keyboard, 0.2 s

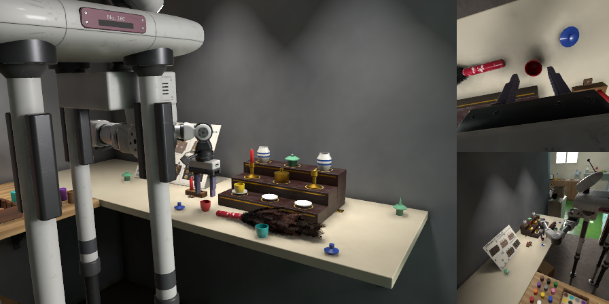R -92 413 1332, 0 100 0, -82 0 57, 57. Base. Camera 485, 0 20 98, 100 2 0

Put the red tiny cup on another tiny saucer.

> f18 w1
